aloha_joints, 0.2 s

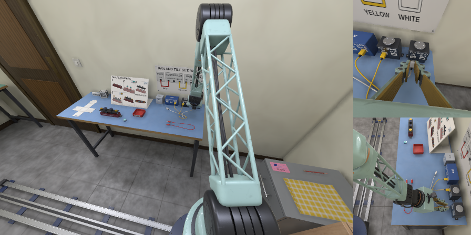R joints 31 52 113 17 -29 -5, 808 -531 66, 51 -48 -71, -69 -72 -1, 16. Torso joints 151. Base. Camera 51 164 789, 64 -41 -65, -54 -84 0
[0.549, 0.901, 1.966, 0.291, -0.514, -0.093, 0.09, 0.151, 0.000, 0.000, 0.000]

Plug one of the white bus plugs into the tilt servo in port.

[0.571, 0.907, 1.950, 0.177, -0.504, -0.014, 0.05, 0.151, 0.000, 0.000, 0.000]
